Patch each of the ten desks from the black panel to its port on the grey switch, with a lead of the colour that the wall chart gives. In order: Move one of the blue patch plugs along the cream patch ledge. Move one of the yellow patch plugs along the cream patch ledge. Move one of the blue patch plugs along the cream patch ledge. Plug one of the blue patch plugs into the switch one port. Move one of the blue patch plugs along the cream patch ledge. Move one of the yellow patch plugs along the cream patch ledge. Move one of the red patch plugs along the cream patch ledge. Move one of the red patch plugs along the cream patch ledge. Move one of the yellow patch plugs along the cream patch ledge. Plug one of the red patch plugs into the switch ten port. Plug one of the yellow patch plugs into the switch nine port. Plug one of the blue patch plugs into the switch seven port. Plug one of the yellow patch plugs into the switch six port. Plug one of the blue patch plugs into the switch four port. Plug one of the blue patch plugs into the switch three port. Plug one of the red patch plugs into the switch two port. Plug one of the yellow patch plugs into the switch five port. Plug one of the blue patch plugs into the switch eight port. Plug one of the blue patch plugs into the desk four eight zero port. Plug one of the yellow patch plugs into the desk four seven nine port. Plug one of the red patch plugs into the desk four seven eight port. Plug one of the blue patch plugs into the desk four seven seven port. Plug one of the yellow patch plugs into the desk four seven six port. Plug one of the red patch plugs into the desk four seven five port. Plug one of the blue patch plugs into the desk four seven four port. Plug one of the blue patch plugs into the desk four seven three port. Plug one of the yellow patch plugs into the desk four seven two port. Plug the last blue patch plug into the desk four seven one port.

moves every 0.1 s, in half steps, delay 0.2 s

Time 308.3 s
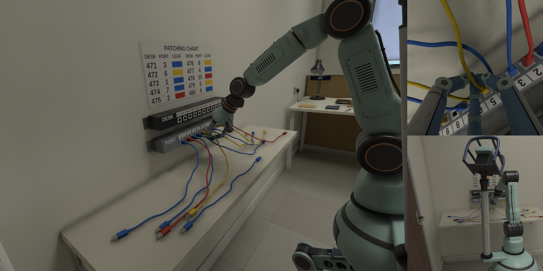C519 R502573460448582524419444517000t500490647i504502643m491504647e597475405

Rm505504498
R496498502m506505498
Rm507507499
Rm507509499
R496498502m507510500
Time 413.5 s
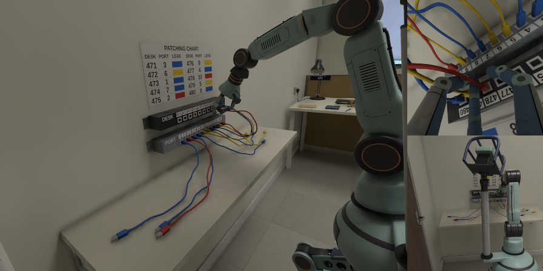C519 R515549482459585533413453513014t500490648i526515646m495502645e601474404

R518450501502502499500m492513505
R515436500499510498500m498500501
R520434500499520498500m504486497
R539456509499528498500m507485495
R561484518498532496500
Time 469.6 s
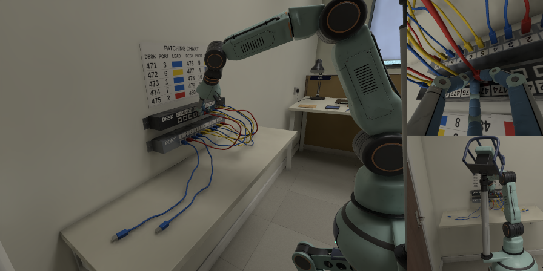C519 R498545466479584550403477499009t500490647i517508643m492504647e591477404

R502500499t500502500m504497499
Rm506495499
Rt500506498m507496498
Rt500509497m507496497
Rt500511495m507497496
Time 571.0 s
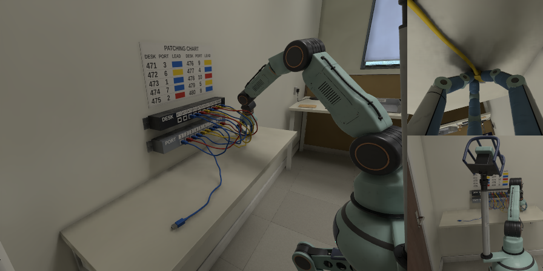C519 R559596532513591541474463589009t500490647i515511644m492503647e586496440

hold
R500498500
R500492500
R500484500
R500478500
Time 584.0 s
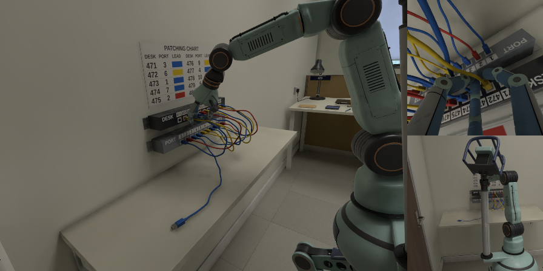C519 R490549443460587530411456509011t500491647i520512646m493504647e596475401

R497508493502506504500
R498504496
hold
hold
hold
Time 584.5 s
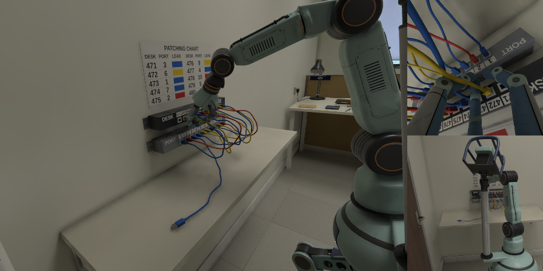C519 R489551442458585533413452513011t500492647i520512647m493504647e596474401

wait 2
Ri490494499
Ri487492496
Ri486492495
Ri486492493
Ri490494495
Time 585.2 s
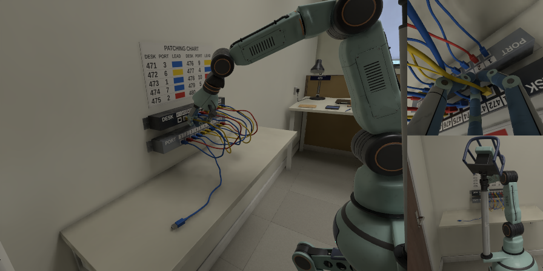C519 R489551442458585533413452513003t500492647i510506645m493504647e596474401

hold
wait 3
R496496500501502502500
R493490499
R495490498
R496492500502500499500i494497496
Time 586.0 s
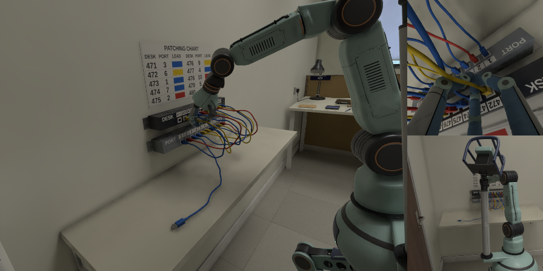C519 R489551442458585533413452513000t500491647i504502642m492504647e596474401

R496494500m504502499
R496496500500500500500m505504499
R496498500m506505499
Rm507507499
Rm507509499
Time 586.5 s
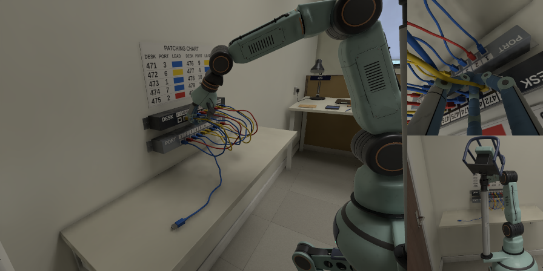C519 R488549442459584534413452513000t500490647i504501642m492502646e596475401

Rm507510499
Rm507512499
Rm507512499
R493498499m507513499
R489498500m506513500
R488498503m505514500
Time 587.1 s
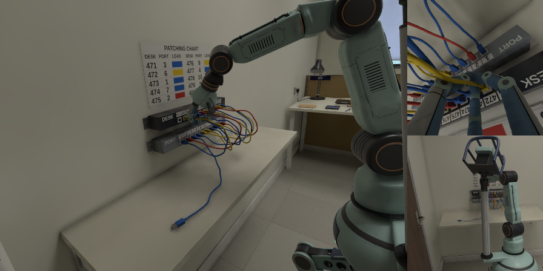C519 R488549441459585534413452514000t500490647i505502642m494503646e596475401

R489500505
R487500506m503516501
Rm501517502
R489502505m499518503
R490504507m497519504
R491504509m495521505
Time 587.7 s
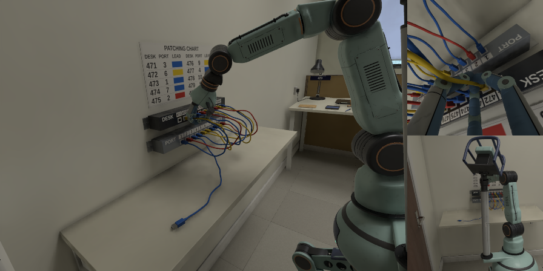C519 R488549442459585534413452514000t500490648i505501642m495502645e595475401

R489504509m494522505
R487502510m492522505
R486502508m491523505
R486502508m490524506
R484502509
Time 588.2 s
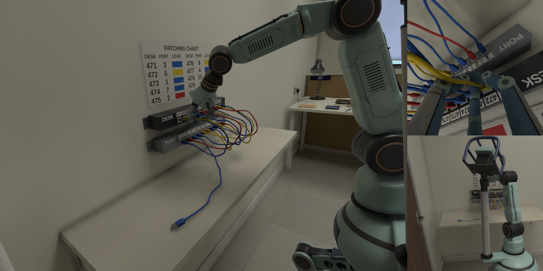C519 R488549442459585534413452514000t500490647i505501642m494503646e595475401

Rm490524505
hold
hold
Rm492523505
Ri508507504m493522505
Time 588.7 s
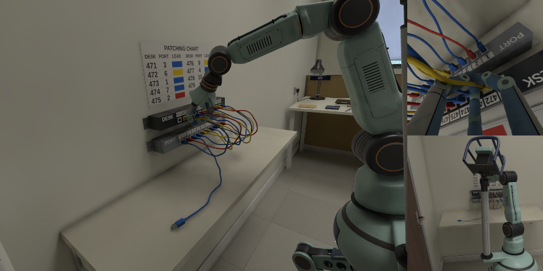C519 R487549443459585534413452514000t500490647i505501642m493504646e594475401

Ri510508502m494521505
Ri510507502m495521505
Ri511507502m495521505
Ri513507502
hold
hold
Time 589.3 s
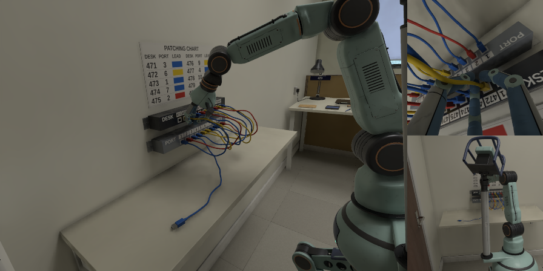C519 R487549443459585534413452514007t500491647i516509645m493503647e594475401

Rm493522504
hold
hold
R503498503500500500500i501501500m492522504
R516488502
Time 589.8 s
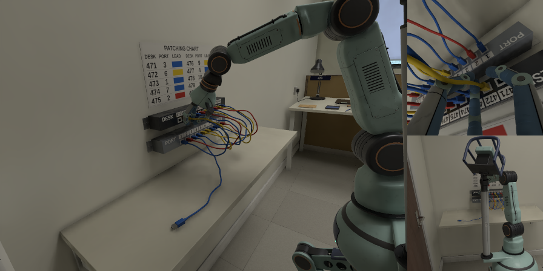C519 R487549443459585534413452514015t500491647i526514646m493503646e594475401

R521462502
R517438499500498500500m495511503
R509436487499486498500m502494500
R501448473499474498500m506484497
R495472454498468496500m506485496
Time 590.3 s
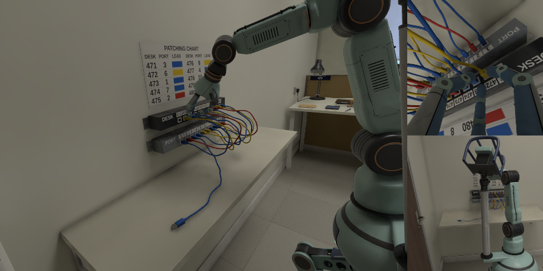C519 R491540443458585533413452512027t500492647i526515646m486522651e600473400

R490494434498464496500
R486512425498462496500
R487522427498462496500m501498499
R486532431499464498500
R488542435501464497500m501499500
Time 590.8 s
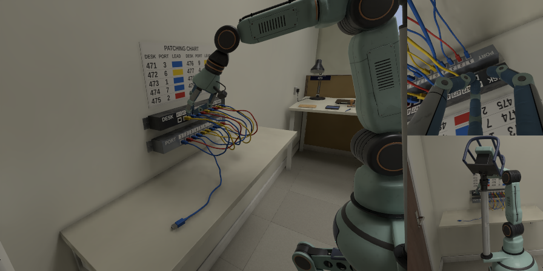C519 R489537425452586516413455481016t500492647i526515646m492505647e603472398

R489546437500464496500
R487548438498462496500
R487548438498462496500
R486548436498464496500
R486546436499464498500
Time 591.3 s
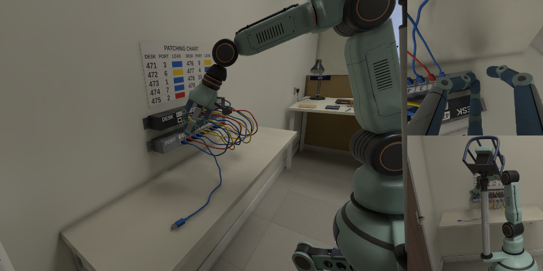C519 R486548408452588502422458454016t500492647i526515646m492505647e601473398

R488548435501462497500
R489546437501464497500
R486548436501464497500
R486548434501462497500
R486548434501462497500
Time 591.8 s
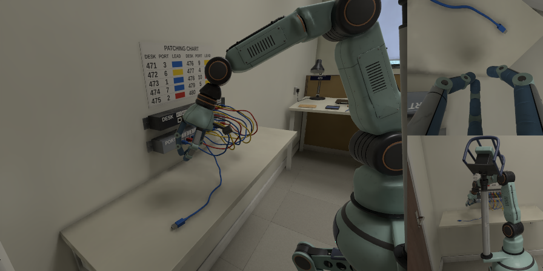C519 R482563388457589486443461428016t500492647i526515646m493505647e590476398

R486546436501464497500
R488548435501464497500
R489548441499468498500
R491550451500474500500
R494548472500484500500
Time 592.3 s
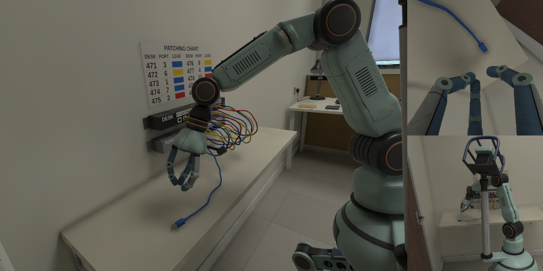C519 R479575372466591475467463413016t500492647i526515646m493505647e580480396

R499538492
R500522500
hold
hold
hold
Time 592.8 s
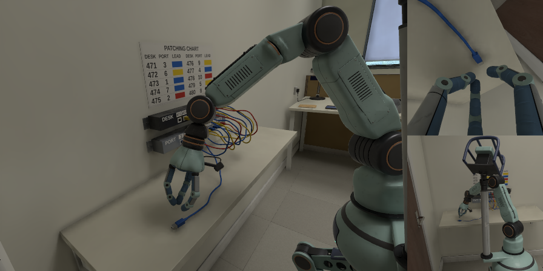C519 R478584367469591472476463410016t500492647i526515646m493505647e573485394

R502508499
R502520499502500499500
R501534497
R498540496
R499540498
R502532499
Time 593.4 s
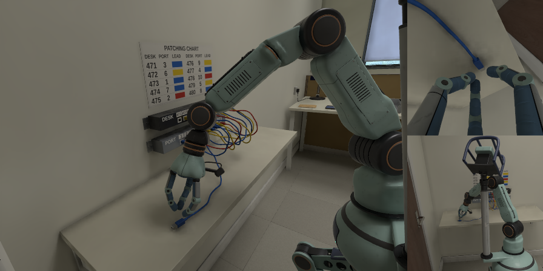C519 R478590366469591472475464410016t500492647i526515646m493505647e571486394

R502520499
R500512500
R500506500
R500502500
hold
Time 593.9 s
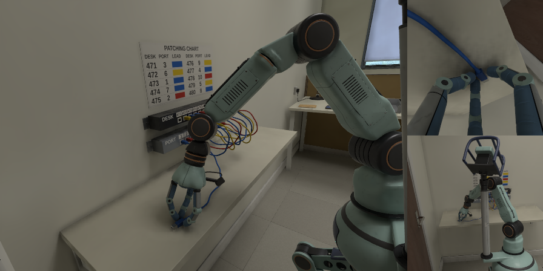C519 R478596366469591472475464410016t500492647i526515646m493505647e568488394

hold
Ri492495502
Ri484491495
Ri483490493
Ri483490491
Ri484490491m502500499
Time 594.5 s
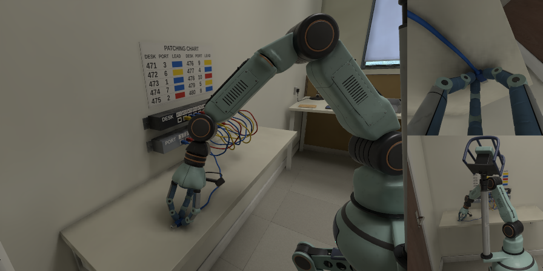C519 R478596366469591472475464410010t500492647i518511646m492504647e568488394

Rt500502499i485489490m503501498
Rt500504498i486488490m505502498
Rt500506498m506503498
Rt500508497m508504498
Rt500509496m509504498
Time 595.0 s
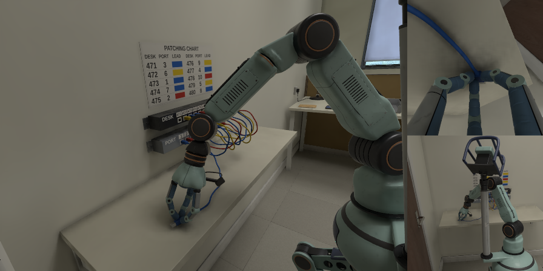C519 R478596366469591472475464410009t500490647i515510644m492503647e568488394

hold
hold
R500496500
R500490500t500501499m500499499
R500478500
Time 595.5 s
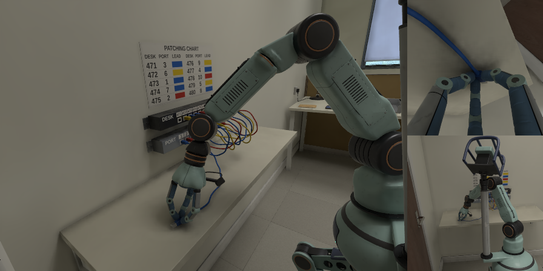C519 R478596366469591472475464410008t500491647i516510644m493505647e568488394

R503464501t500503498m501499499
R509450509503506501500t500507496m503501499
R516438521503512503500t500511494m504504499
R530436537503522503500t500514493m506505499
R539434553504530505500
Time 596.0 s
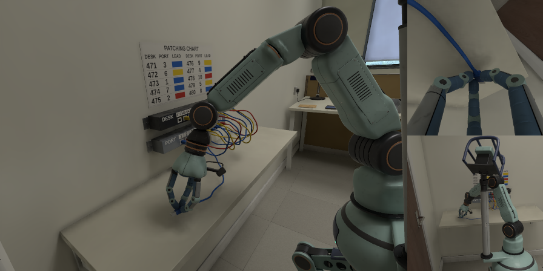C519 R480586368467591474473465410009t500489647i515509644m491502646e572485394

R544436559507534506500
R545436561507536506500
R545434561508536503500
R545436561508536503500
R542436560508536503500
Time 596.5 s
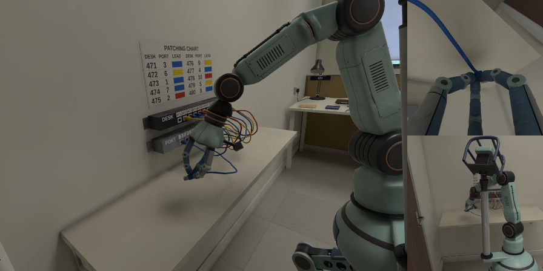C519 R490568383457590490450467420008t500492646i516511644m492505647e593475397

R544436559510536502500
R542436560510536502500
R538436560509536500500
R527442560509536500500
R515448561511536500500
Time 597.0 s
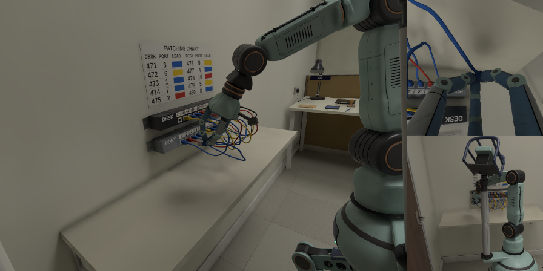C519 R502551400454588511427470439008t500492646i516511644m492505647e613470398

R497456561511536500500
R481460564511538500500
R464468565510538498500
R450476564510536498500
R443484563510534498500t500500501m501499500
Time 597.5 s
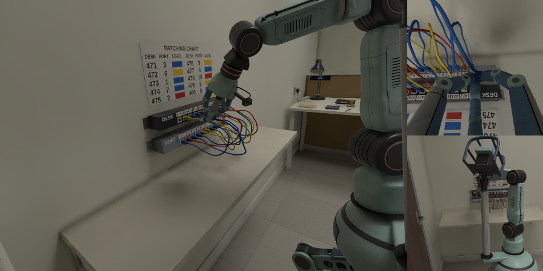C519 R503538417462586533410474465008t500492646i516511644m492505647e614470397

R443490559508532499500m502498500
R452504548506524499500t500502500
R460518538506518499500t500506497m504501499
R473532528504510500500t500510495m506503498
R481542515t500513492m507505497
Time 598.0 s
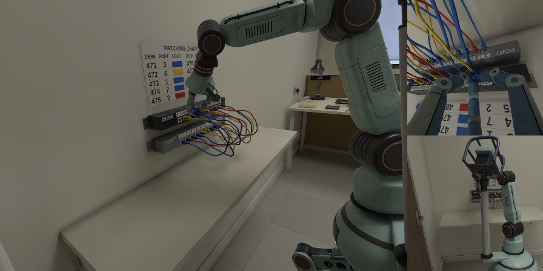C519 R488536434476585548403477491009t500488649i515509643m492502647e590477398

R487538510
R492528506
R497516503t500501500m501500500
Rt500502500m502500500
Rt500504500m503501500
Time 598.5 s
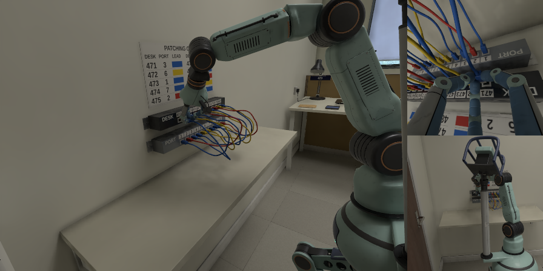C519 R484545437476584549403477492008t500491646i516510644m492504647e585478399

Rt500508498m505503500
Rt500511495m506505499
Rt500513492m507506498
hold
hold
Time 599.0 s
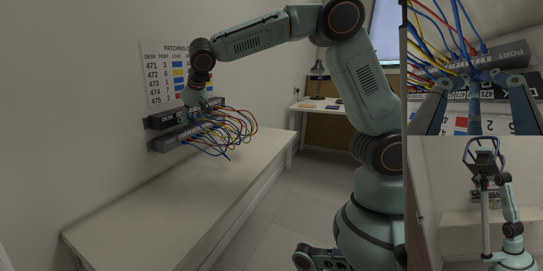C519 R485545437476584549403477492008t500490648i515510644m492503648e585478399

hold
R496500502500502504500
R494502505501502506500
R494502505500502509500
R493502503500502509500
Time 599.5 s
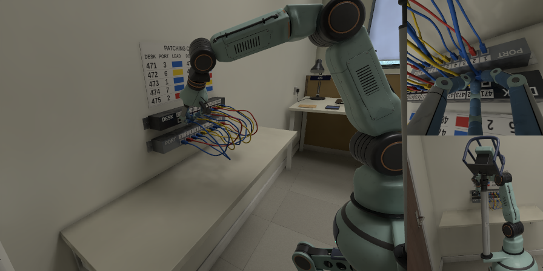C519 R484545437475583549403475493008t500492647i516510644m493505647e585478399

hold
hold
hold
R499498503503500503500
R495498504506498504500
R494500505
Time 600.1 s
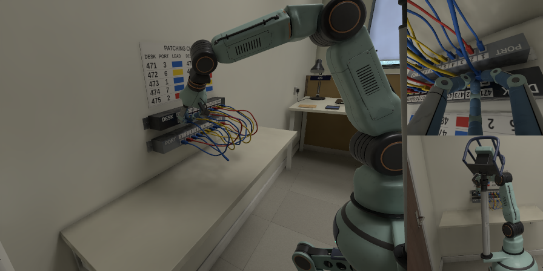C519 R483545438472582549405471494008t500492647i516510644m493505647e586478399

R494502505
R494500505
R494498505501500502500
R491500504
R491500504
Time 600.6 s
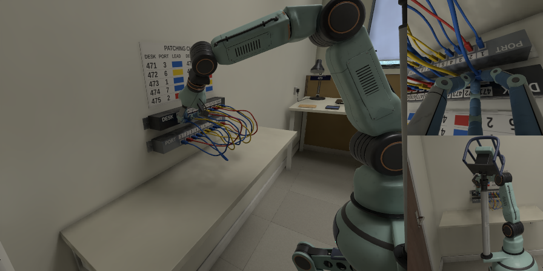C519 R481545439470581551405470492008t500492647i516510644m493505647e585478399

R491500504
R491500504t500502500m501500500
R491500504m501500499
Rt500505499
R501502502t500509496m503503499
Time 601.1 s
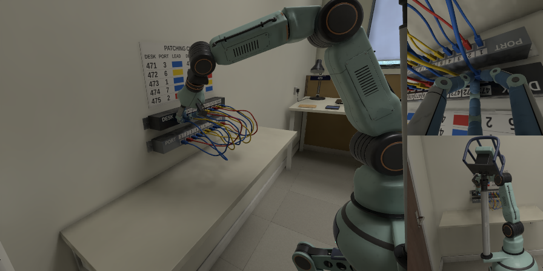C519 R480545440470580551405469492008t500490647i516509643m493503647e584479400

R504502498t500513493m504506499
R504500498t500515491m505507499
R502500499
hold
Rt500501500m503499500
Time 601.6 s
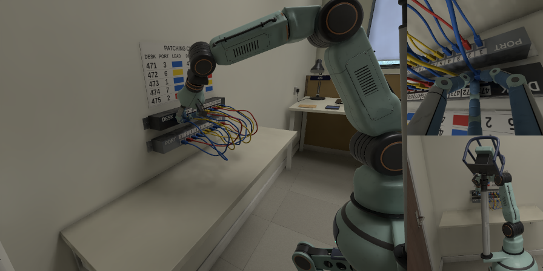C519 R480545440469580551405469492009t500491647i516509643m492504647e585479400

Ri501500499m504498499
Rt500502500i509505499m505497499
Rt500506498i507505498m506498498
Rt500507497i508506498m506499498
Rt500502498i501501502m501500499
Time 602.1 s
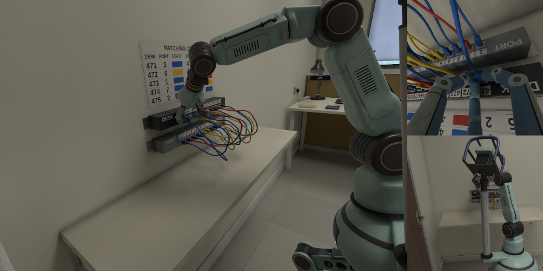C519 R480545440469580551405469492011t500491648i521512642m494503647e585479400

Rt500500499i496497503m500500499
Ri494495503m499500500
Ri497497503
Ri499499502
Ri499500502
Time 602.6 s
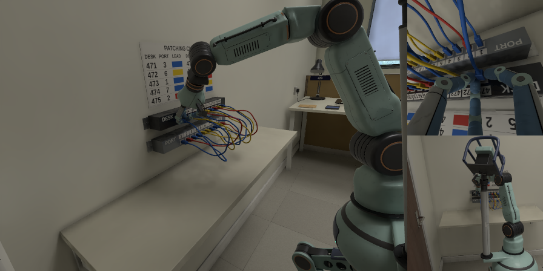C519 R480545440469580551405469492011t500492647i521512644m493504647e585479400

Ri498499502
Ri497499501
Ri497498500
R502500499t500501500i497498498
R507498497498502501500t500502500i497498496m500500499
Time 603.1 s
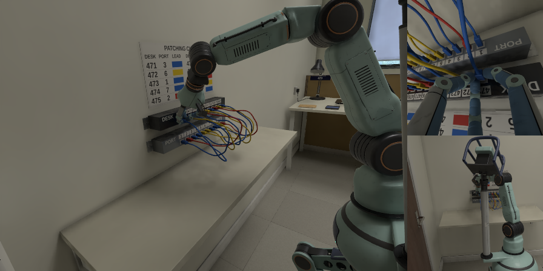C519 R480545439469580551405469492011t500491647i520512648m493504647e585479400

R513496494494502505500i499499497
R520500491486504508500t500503499i500498497
R524506489481506511500t500503498
R519510494475506513500t500501499i501499499
R510514498473504512500t500499500i501501502
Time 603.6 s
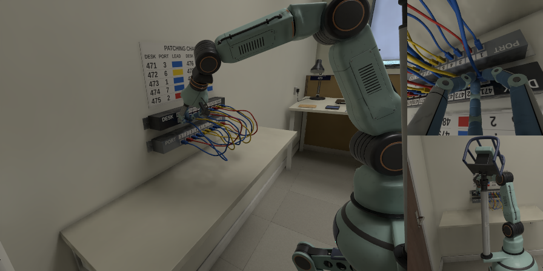C519 R483545438467582546407464497009t500493647i519511645m493505647e588477399

R504514500475502509500
R500516500478502510500
R497516497489506509500
R495514494499508507500
R496510491502508505500
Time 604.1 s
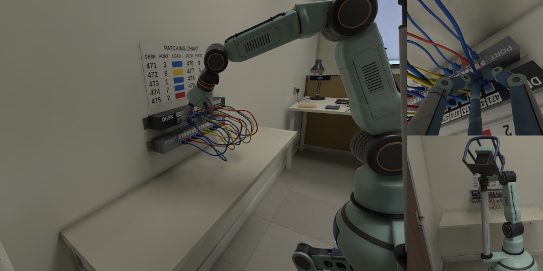C519 R485549437459586530411455509011t500492647i520511646m492505646e593475401

R498508495502506504500
hold
hold
hold
Ri489494499
Ri487493496
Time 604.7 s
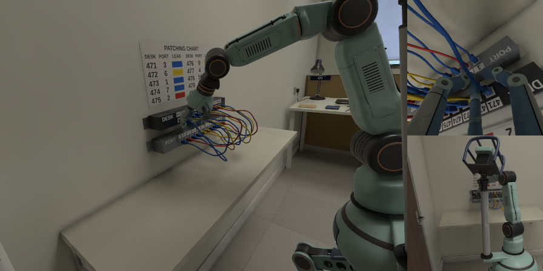C519 R484551435458585533413452513011t500492647i520511646m492505646e593475400

Ri486493495
Ri486492493
hold
hold
hold
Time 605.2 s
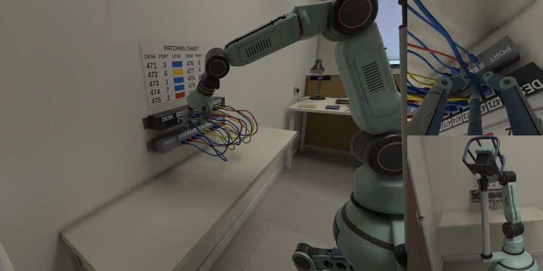C519 R484551435458585533413452513000t500491647i505503642m492504647e593475400

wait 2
R497496497502500499500
R493490494
R494490496m502500500
R496494500m503501500
R496496502m505503500
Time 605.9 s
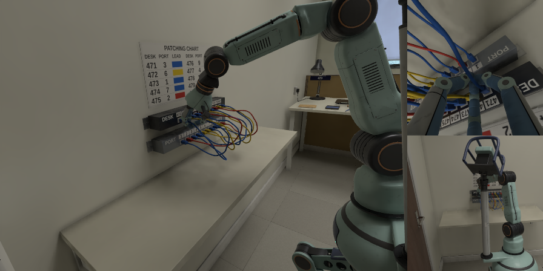C519 R483550435458585533413452513000t500490647i504502642m491503647e593476400

R496496502m506504499
Rm507506499
R496498502m507508499
Rm507510498
Rm506511498
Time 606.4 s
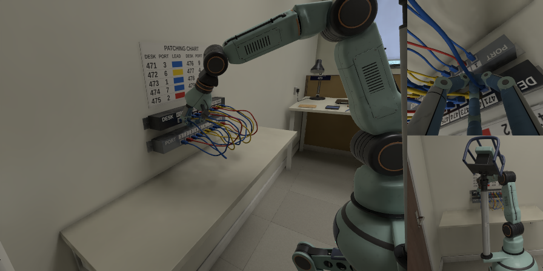C519 R483549435458585533413452513000t500490647i505501642m493502647e593476400

Rm506512498
R493498499500500500500m505513499
R492498497m504513500
Rm504513501
Rm504513502
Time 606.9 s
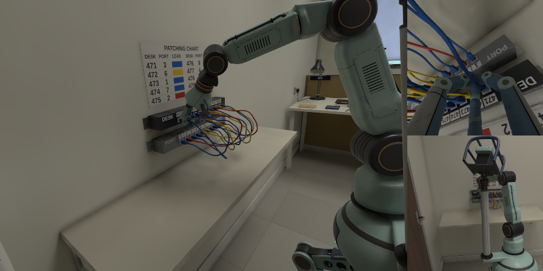C519 R483549434459585534413452513000t500490647i505501642m493504645e592476400

R490500502m504513502
R486500504m504513502
R486500504m503514502
R487502506m501516503
Rm500518503
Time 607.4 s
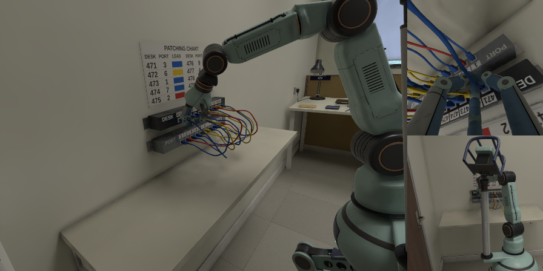C519 R483548435459585534413452514000t500490648i505501642m495502646e592476400

R490504507m497519503
R491506509m495521503
R492506510m496520502
R490504511m495520502
R488504512m493521503
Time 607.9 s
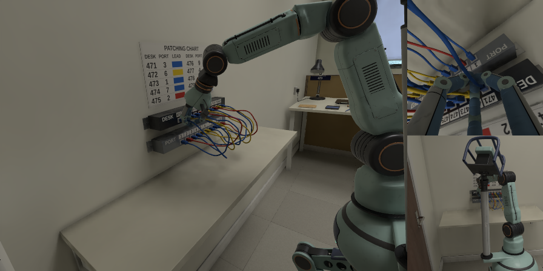C519 R483549435459585534413452513000t500489648i505500642m495502646e592476400

R485504511m492522505
R484502509m494521506
R484502509m497520505
Rm498519505
Rm499518505
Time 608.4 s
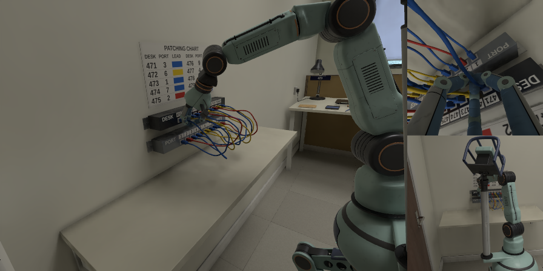C519 R483549436459585534413452513000t500489648i505500642m495502644e591476401

hold
Rm498519505
Rm497520505
Rm495521506
R485504507m494522506
R486504508m492523506
R484504509m490524506
Ri492499496
R484502507i485499492m489524507
